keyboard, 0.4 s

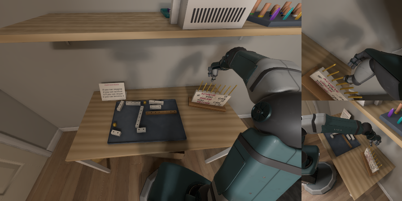R 406 399 558, 16 99 5, 14 -8 99, 32, tips 15 23 124, 24 70 125, 7 70 125. Base. Head 26 49. Camera 1437, 0 75 66, 100 0 0

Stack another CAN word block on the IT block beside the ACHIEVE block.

> a84 f9 w11 i2 q2 j5 x1
